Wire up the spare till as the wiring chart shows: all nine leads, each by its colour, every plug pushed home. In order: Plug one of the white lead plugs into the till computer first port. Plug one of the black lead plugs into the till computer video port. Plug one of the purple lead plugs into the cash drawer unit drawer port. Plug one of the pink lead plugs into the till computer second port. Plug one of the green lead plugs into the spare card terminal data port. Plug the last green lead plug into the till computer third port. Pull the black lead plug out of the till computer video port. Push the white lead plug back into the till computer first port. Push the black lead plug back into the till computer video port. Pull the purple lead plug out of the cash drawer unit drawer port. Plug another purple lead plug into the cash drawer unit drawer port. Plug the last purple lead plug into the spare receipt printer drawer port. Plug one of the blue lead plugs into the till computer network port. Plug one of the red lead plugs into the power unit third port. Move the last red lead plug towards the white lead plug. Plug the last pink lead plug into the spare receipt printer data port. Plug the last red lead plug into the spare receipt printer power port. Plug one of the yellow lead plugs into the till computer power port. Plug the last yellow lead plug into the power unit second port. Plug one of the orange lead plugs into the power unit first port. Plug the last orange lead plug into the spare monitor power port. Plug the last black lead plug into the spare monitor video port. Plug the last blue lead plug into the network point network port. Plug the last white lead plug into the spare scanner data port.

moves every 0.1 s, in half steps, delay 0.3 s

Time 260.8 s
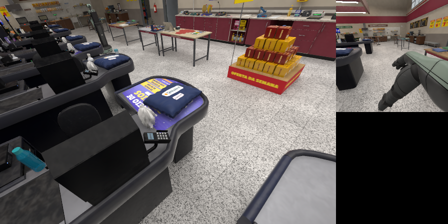C540 R000668999432574504481478596115t519487648i527625649m505626650r484626645e000706999

B550502535
B552502537
B554502536
B556502538
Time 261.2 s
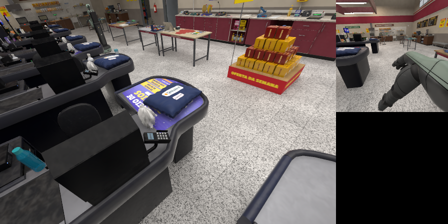C540 R000668999432574497472478593115t519487648i527625649m505626650r484626645e000706999

B558502540
B560502540
B561502541
B562503543
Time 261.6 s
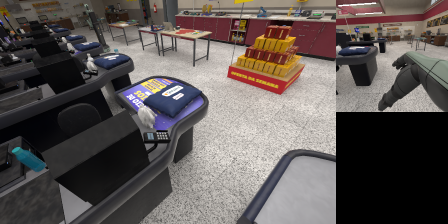C540 R000668999433574489461478589115t519487648i527625649m505626650r484626645e000706999

B563503544
B564503543
B565503544
B566503544
